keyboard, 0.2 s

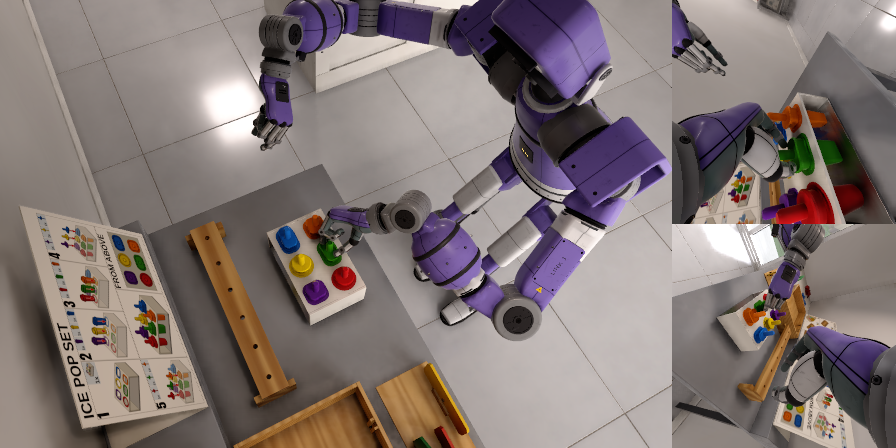R -130 991 694, -54 79 -29, 46 0 -89, 15, tips 15 26 124, 15 68 126, 6 44 74, -10 40 66. L 26 1111 495, -45 78 -44, 71 0 -71, 13, tips 16 -27 124, 15 -67 125, 7 -43 70, -10 -40 64. Base. Camera 1234, 3 90 44, 100 -3 0

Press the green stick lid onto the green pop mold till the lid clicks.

L> r11 s1 thumb -1 1 0 middle -1 0 1
